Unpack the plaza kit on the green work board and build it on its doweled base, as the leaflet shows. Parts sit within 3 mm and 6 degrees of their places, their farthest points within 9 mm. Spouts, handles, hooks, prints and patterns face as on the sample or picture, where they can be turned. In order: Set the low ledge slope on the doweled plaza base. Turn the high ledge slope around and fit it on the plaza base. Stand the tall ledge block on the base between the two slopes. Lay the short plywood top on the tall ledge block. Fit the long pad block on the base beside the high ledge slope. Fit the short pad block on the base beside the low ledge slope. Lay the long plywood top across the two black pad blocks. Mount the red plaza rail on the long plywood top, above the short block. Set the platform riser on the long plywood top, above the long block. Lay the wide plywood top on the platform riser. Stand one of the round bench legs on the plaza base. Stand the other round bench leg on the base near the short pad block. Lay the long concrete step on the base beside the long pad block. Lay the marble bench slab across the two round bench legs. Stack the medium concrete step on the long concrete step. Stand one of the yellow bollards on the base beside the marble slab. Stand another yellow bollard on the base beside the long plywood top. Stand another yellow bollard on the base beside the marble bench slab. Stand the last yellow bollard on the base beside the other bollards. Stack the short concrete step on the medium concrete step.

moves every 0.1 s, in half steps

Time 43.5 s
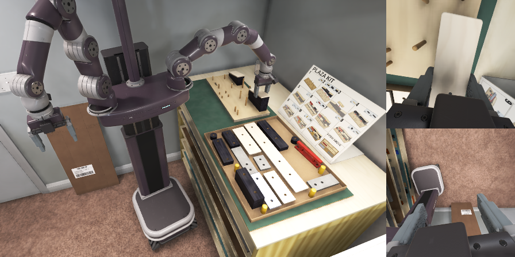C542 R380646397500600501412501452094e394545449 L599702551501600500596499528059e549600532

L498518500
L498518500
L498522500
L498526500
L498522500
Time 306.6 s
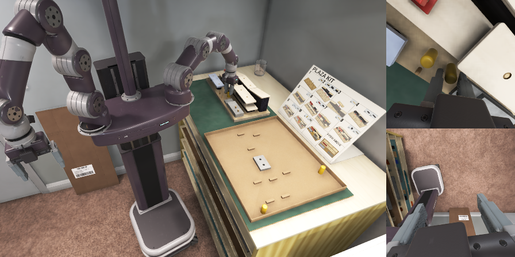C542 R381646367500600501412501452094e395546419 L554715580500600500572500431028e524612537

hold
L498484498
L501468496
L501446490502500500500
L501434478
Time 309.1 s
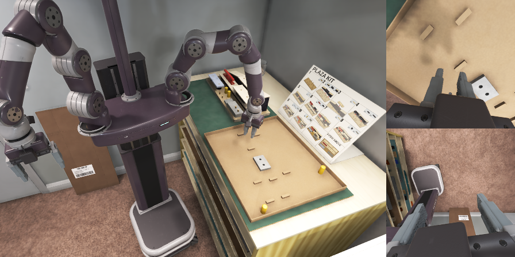C542 R381646366500600501412500452094e395546419 L567706465501600501581500442028e540584470

L501504381498496500500
L501506383498496500500
L501506383498496500500
L503504383496496499500
L501506383496496499500
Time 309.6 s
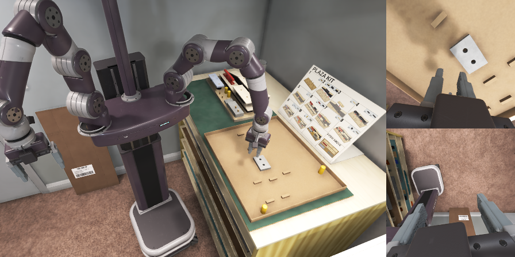C542 R381646366500600501412500452094e395546419 L568708435501600501584500445028e539588450

L501506383498496500500
L499506383498496500500
L499504383498496500500
L497504385498496500500
L495506384498496500500
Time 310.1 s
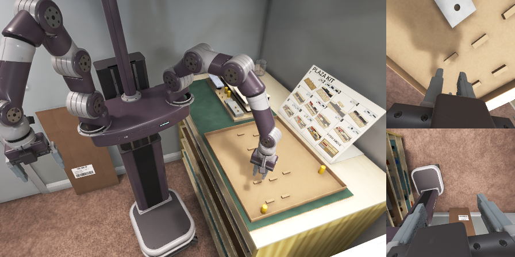C542 R381646366500600501412501452094e395546419 L568709404500600501586500448028e535595432

L495506384498496500500
L497506387498496500500
L498504393498496500500
L497504403496496499500
L497502429
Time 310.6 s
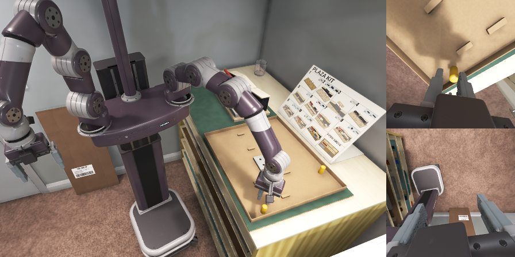C542 R381646366500600501412501452094e395546419 L567711377500600501587500451028e532608418

L498502455
L499500480
hold
hold
hold
hold
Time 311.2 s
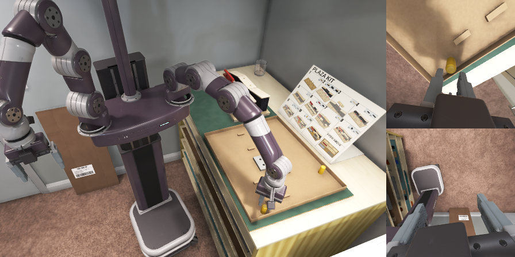C542 R381646366500600501412501452094e395546419 L566711372500600500587499452028e531612416

hold
L499500504
hold
L499498504
hold
hold
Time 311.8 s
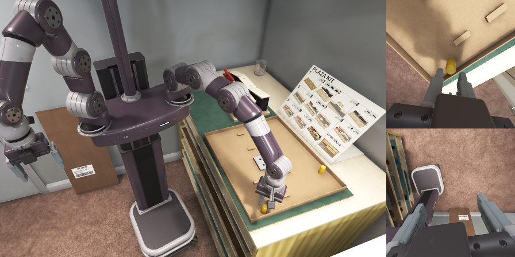C542 R381646366500600501412501452094e395546419 L567711373500600500587499451028e531612416

L500510502
L499522504500498498500
L497528504
L498528502
L500522502
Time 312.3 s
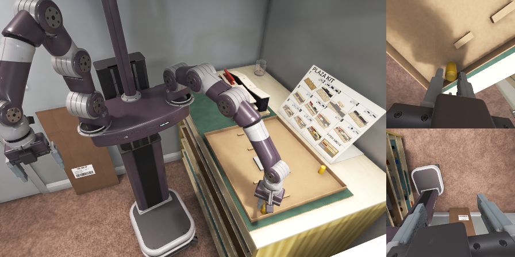C542 R381646366500600501412501452094e395546419 L566718373501600500588499452028e531616415

L500512502500500500500
hold
L498500502
L498498502500500500472
hold
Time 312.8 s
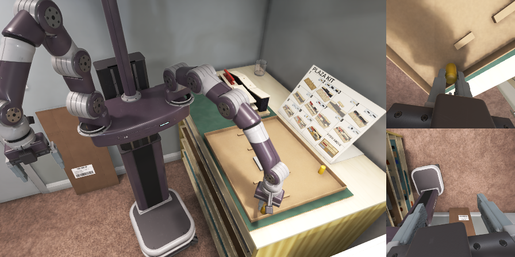C542 R381646366500600501412501452094e395546419 L566719373501600500588499452020e531618415

L500498502
hold
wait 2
L498488502
L498474502
L500456502
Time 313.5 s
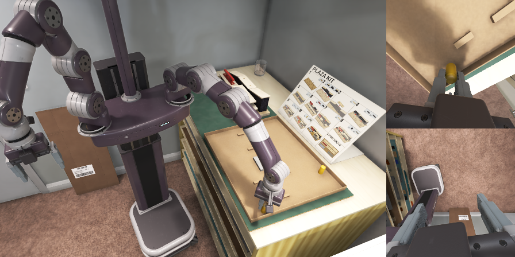C542 R381646366500600501412501452094e395546419 L566716373501600500588499452020e531616415

L500446502
L497452504
L498466502
L500484502
L500494502
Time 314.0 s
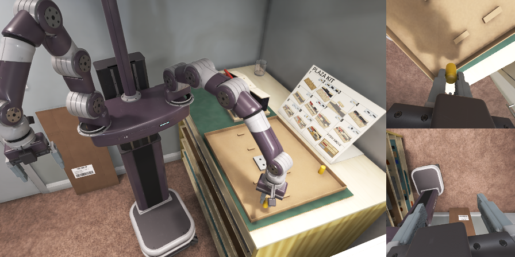C542 R381646366500600501412501452094e395546419 L566706373501600500588499452020e530608416

hold
hold
B499500500
B494500499
B488499498
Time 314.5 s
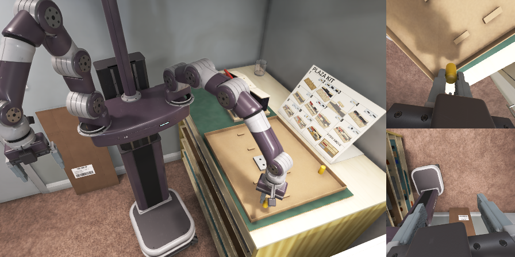C542 R381646366500600501412501452094e395546420 L566707373501600500588499452020e530608417

B487499498
hold
hold
hold
L505504507
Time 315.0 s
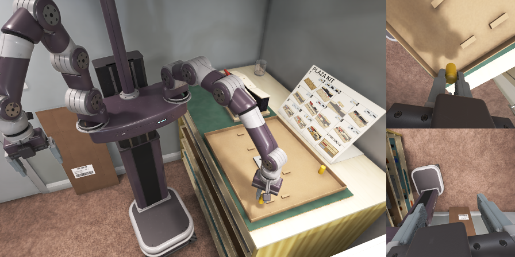C542 R378646371500600501412501452094e393546423 L563706377501600500588499452020e528608419

L502498529
L500492561500502500500
L499490587500504500500
L501490603
L504494609500504502500
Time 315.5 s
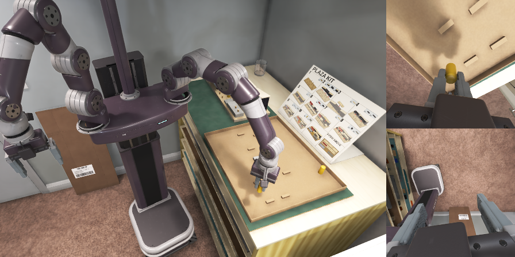C542 R378646370500600501412501452094e393546423 L565706393501600499587499450020e530599427

L504496611502504502500
L503496613502504500500
L503494613502504500500
L501492615502504500500
L499492617502504500500
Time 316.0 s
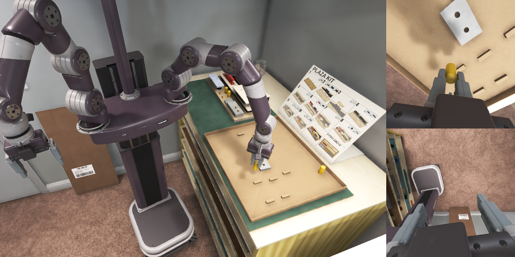C542 R379646370500600501412501452094e393546422 L566705422500600500585499447020e534589443

R497498504 L499494615
L497494613502504500500
L497494613502504500500
L495494614502504500500
L495494614502504500500
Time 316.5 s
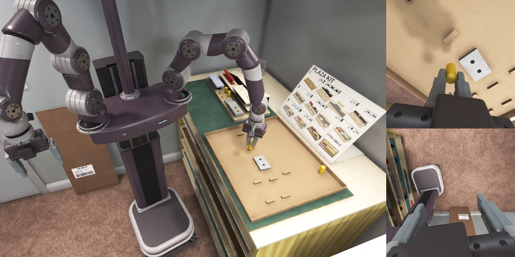C542 R379646370500600501412501452094e393546422 L566703451500600500583499444020e536584461

L493494614502504500500
L493494614502504500500
L493494614502504500500
L491494614502504500500
L489494614502504500500
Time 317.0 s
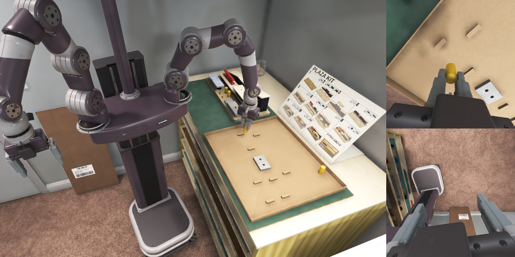C542 R378646370500600501412501452094e393546422 L564702478500600500581500441020e536581480

L487494613502504500500
L485494613502504500500
L483494613502504500500
L481494613502504500500
L479494612502504500500
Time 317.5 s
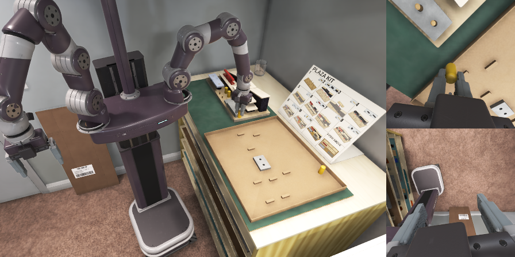C542 R378646370500600501412501452094e393546422 L561701508500600500579500438020e532581500

L479494614502504500500
L479494612502504500500
L477494612504504501500
L473496611504504501500
L472496609502504500500
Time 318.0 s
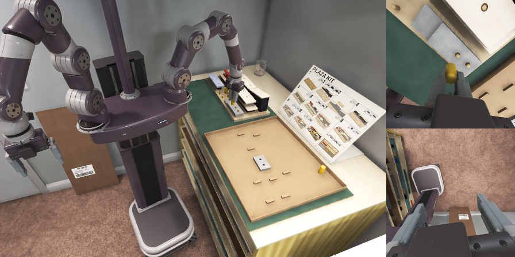C542 R378646370500600501412501452094e393546422 L554700540500600500576500435020e525584516

L470496609502504500500
L469496611502504500500
L469496611502504500500
L472502609502504500500
L470508607502504500500
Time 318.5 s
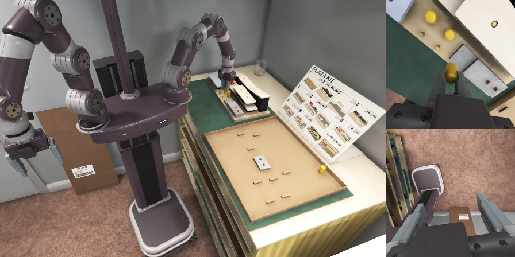C542 R378646371500600501412501452094e393546422 L546700569500600500574500432020e518591532

L473522595
L477532580502502500500
L485534551
L493528525504502499500
L499514508
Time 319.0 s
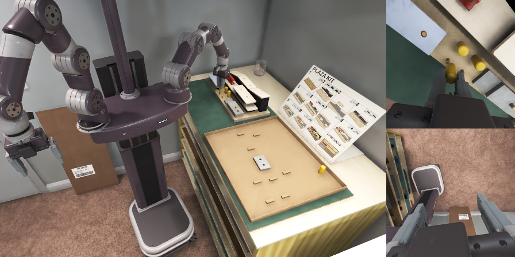C542 R378645371500600501412501452094e393546422 L541707587500600501572501431020e515603541

hold
hold
L498498498
hold
hold
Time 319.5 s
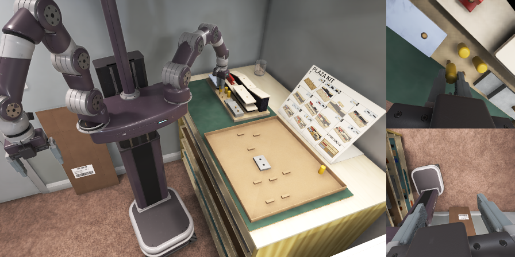C542 R378646371500600501412501452094e393546423 L541708587500600502572501431020e515604541

hold
L499498496
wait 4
L498500500
L496504503498500500500
L494504503
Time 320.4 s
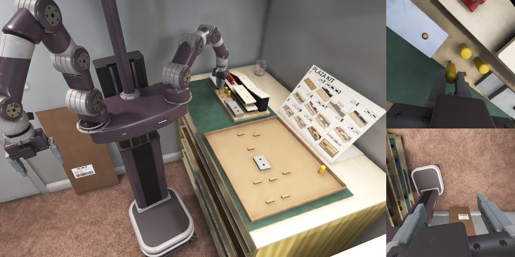C542 R378646371500600501412501452094e393546423 L540709588500600501572500431020e515605542

L496504501
L498506500
L498508498
L499508496
L501508496
